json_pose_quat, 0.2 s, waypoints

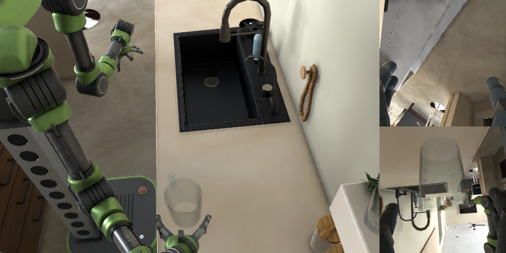R 406 -415 988, 4 88 -47, -100 4 0, 126, tips 0 -75 146, 12 74 147, -12 75 146. L 168 581 810, 14 41 -90, -81 -48 -34, 126, tips 0 75 145, 12 -74 147, -12 -74 147. Camera 461 -887 1979, -1 64 -77, 100 -7 -7
{"right": {"position": [0.406, -0.415, 0.988], "rotation": [0.371, -0.593, 0.620, 0.355], "gripper": 0.126, "thumb": [0.000, -0.075, 0.146], "index": [0.012, 0.074, 0.147], "middle": [-0.012, 0.075, 0.146]}, "left": {"position": [0.168, 0.581, 0.810], "rotation": [0.218, -0.859, 0.463, 0.037], "gripper": 0.126, "thumb": [0.000, 0.075, 0.145], "index": [0.012, -0.074, 0.147], "middle": [-0.012, -0.074, 0.147]}}

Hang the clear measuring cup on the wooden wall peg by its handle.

{"right": {"position": [0.406, -0.412, 0.987], "index": [0.012, 0.073, 0.146], "middle": [-0.012, 0.074, 0.146]}, "left": {"position": [0.168, 0.581, 0.809]}}
